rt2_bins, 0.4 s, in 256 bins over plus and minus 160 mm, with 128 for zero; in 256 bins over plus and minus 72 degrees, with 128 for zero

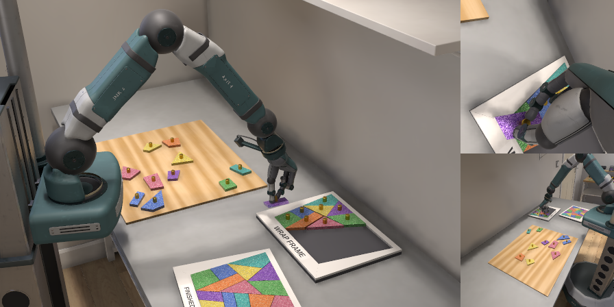R 568 119 76, -16 -30 -94, 79 53 -30, 5, tips 20 21 125, 21 42 116, 5 40 64. Base. Camera 302 -1335 985, 8 88 -46, 99 -11 -4

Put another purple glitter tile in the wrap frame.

0 166 74 115 124 128 126 255 128 128 128 128 128 128 128 128 128 128 128 128
